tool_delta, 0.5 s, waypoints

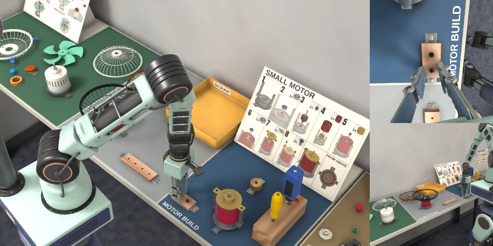R -32 1386 1095, -1 100 -1, -47 -1 -88, 27. Base. Camera 1418, -1 70 72, 100 1 0

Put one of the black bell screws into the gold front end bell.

R500500500500500500473 B500500500
